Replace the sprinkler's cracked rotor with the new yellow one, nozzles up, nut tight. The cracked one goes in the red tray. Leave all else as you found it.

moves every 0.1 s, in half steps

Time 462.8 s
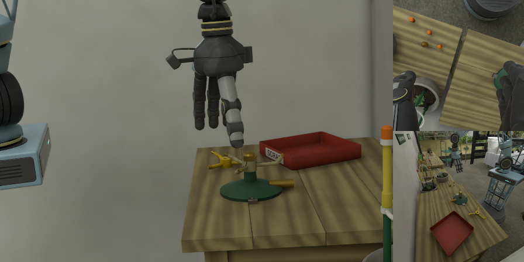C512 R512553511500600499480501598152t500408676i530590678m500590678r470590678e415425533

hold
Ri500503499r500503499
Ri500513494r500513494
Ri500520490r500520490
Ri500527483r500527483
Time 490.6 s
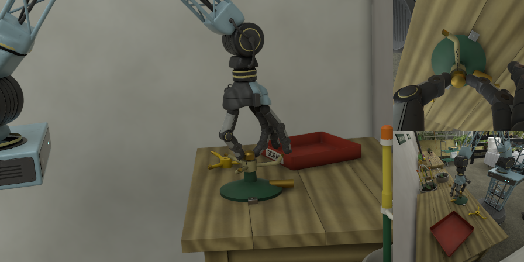C512 R529585583499600500589501545023t500476675i530596676m500522677r470594676e448438557

R500498494500404500500e506510451
R502498493500402500500
R503498494501400499500
R503498494501400499500
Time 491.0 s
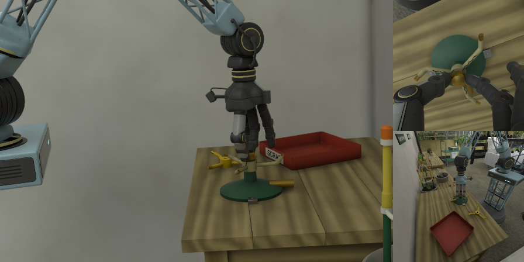C512 R528585583500600499536501593023t500476675i530595676m500522677r470594676e449440547

R504498496500400500500
R504498496500402500500
R504498499501404499500
R504498499501404499500
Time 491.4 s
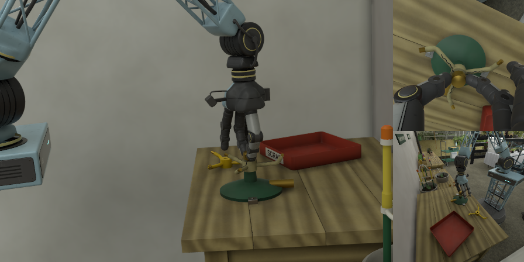C512 R528585583500600499473501596023t500476675i530595676m500522678r470594676e451443538

R504498499501404499500
R503498500501404499500
R503498500501404499500e510528447
R503498503500404500500
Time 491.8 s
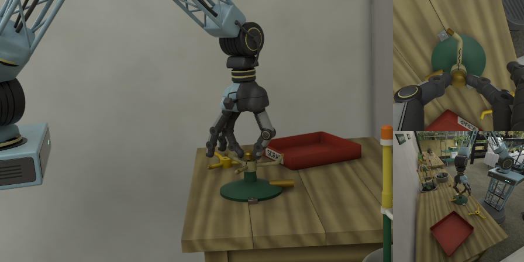C512 R529585582500600500412501547023t500476675i530595676m500522678r470594676e452448528

R503496503500404500500
R500498503501404499500
R500498503501404499500
R500496503501406499500e510540449
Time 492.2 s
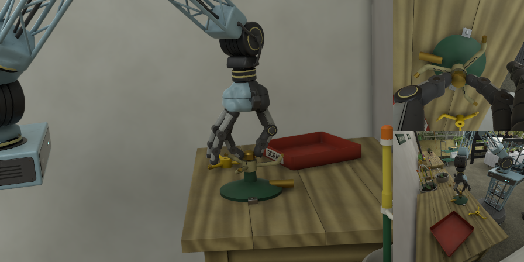C512 R529585582501600500401501486023t500476675i530595676m500522678r470594676e454455518

R498498504500408500500
R498496504500434500500
R497492503500468500500
hold
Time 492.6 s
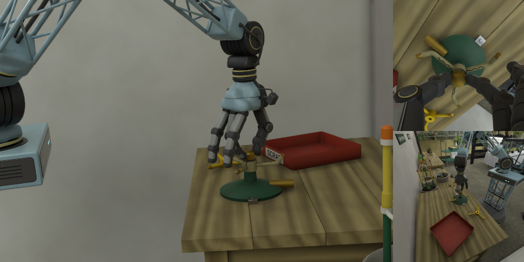C512 R529585582501600500419501441023t500476675i530595676m500522678r470594676e456461511

hold
R497494503501502501500t500520492m500470486
R497494503501504501500t500509497m500486495
R497494503500506500500t500499500m500500501
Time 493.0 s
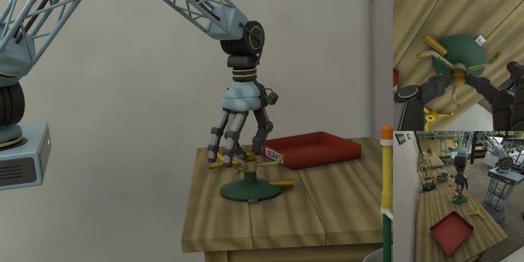C512 R529584582501600500419501442023t500476675i530595676m500522678r470594676e456461510

R497496503500506500500m500501500
R497498503499508501500t500499500
R499502501500514503500t500499500m500500499
R499502501501544501500t500497500i500502499m500502500r500502499
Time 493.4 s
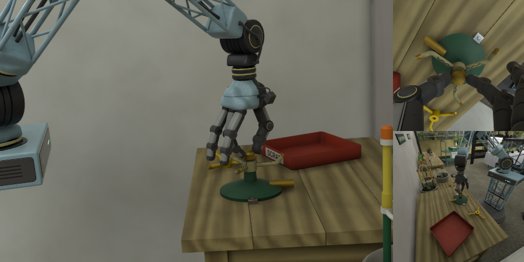C512 R529584583500600500413500450026t500474675i530595676m500524678r470594676e455460512

R500502500500576500500t500493500i500507497m500506500r500507497
R499500501499592501500t500491500i500518490m500507500r500515492
R500498500499594501500t500495500i500520488m500505500r500521488e492466544
R501498499500596500500i500517488m500502500r500519488
